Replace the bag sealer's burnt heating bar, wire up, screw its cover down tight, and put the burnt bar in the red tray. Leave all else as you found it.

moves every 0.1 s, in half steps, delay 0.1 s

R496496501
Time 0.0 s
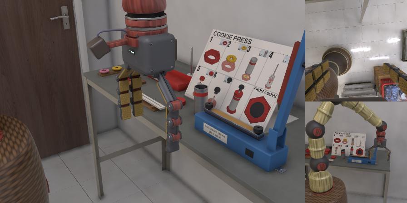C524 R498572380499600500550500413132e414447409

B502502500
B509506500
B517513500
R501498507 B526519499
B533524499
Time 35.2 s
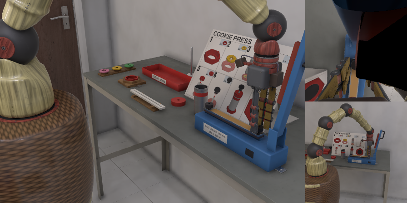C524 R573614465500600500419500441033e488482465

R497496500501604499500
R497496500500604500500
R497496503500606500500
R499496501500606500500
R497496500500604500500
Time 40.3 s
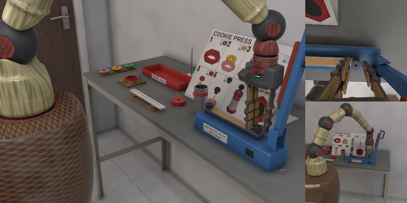C524 R573614465500600500555500416033e488481465

R497496503500604500500
R496496501501604499500
R497496500501604499500
R497496500501604499500
R497496500501604501500
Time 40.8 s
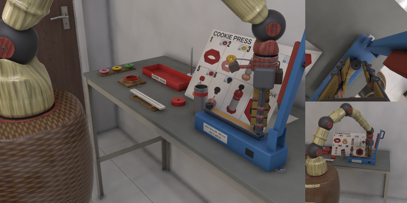C524 R573614465500600500465500406033e488481465

R497496500500604500500
R499496501500604500500
R497496503501604499500
R496496501501604499500
R497496500500604500500
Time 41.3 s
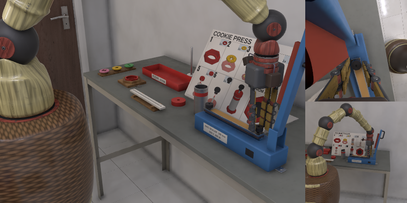C524 R573614465500600500404500473033e488481465

R497496500500604500500
R499496501500604500500
R496496501500600500484
R497496500501584499500
R497496500501562499500
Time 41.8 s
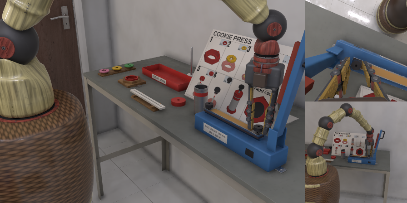C524 R573614465500600500420500559033e488481465

R497496500500534500500
R497496503500506500500
R499496501499464499500
R499494501499428499500
R499494501500402500500
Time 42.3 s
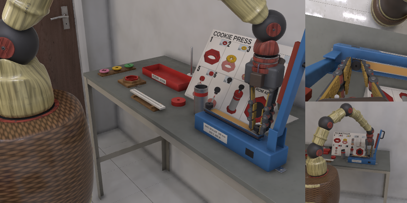C524 R572614465500600500422500563026e488481465

R499494501500390500500
R499494501500386500500
R497494503500386500500
R497494503500386500500
R496492501499384499500
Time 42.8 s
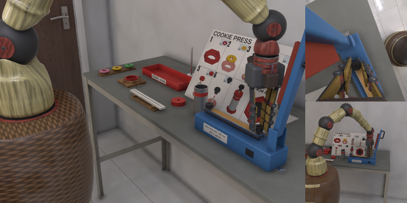C524 R573614465500600500405500470025e488481465

R496492501499384499500
R496492501499386501500
R496492501499386501500
R496492501499386501500
R497494500500386500500
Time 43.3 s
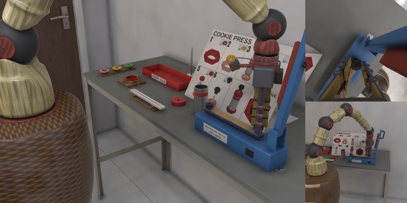C524 R573613465500600500477500403025e488481465

R497496500500390500500
R497496500500408500500
R497496500499432499500
R497496500500462500500
hold
